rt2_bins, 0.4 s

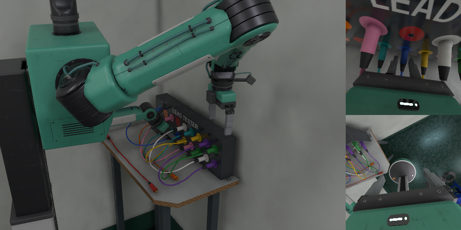R 489 -108 1221, 0 0 -100, 0 -100 0, 110. L 511 481 871, 60 14 -79, 23 -97 -1, 30. Base. Camera 20 -1059 1738, 28 86 -42, 95 -31 0

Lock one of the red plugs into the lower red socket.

0 128 128 128 128 128 128 0 125 126 141 128 126 126 185 128 128 128
